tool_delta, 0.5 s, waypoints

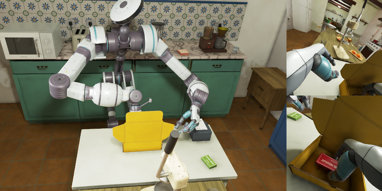R 31 980 1083, 6 100 1, 13 0 -99, 34, tips 21 16 153, 23 87 154, 9 54 81. L 252 871 1036, -74 61 -28, -35 1 94, 11, tips 22 -36 153, 24 -80 155, 8 -54 93. Base. Camera 1034, 2 53 85, 100 -4 0

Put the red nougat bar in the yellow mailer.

R498500506502498500505t500503500i498514501m500500511 L500499500500500500501t500500500i500500500m500500500 B500500500
